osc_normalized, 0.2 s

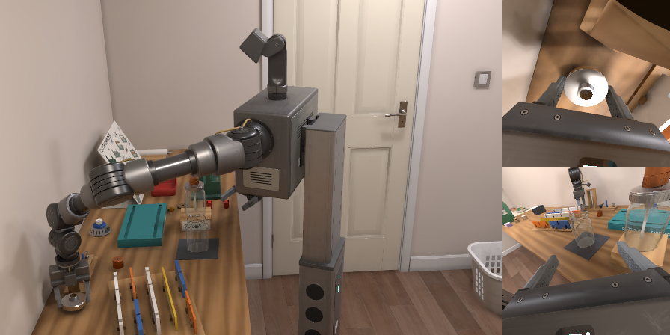R 262 -133 116, 41 88 -24, 91 -42 0, 110. L 540 499 29, 0 0 -100, -77 -64 0, 73. Base. Camera -464 1656 1016, 32 -87 -37, -94 -34 -1

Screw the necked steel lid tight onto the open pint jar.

[0.072, 0.228, -0.075, 0.000, 0.000, 0.000, -1.00, -0.073, -0.059, 0.191, 0.003, -0.004, -0.013, -0.27, 0.000, 0.000, 0.000]
